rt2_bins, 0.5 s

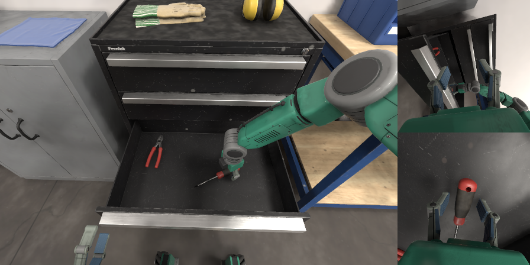R 503 -111 20, 12 -5 -99, -89 -45 -9, 58. L 213 240 220, 100 0 0, 0 0 100, 60. Base. Head 2 49. Camera 119 5 703, 65 2 -76, 3 -100 0

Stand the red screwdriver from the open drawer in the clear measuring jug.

0 132 121 126 181 165 136 127 128 128 128 128 128 128 123 128 128 128 128 128
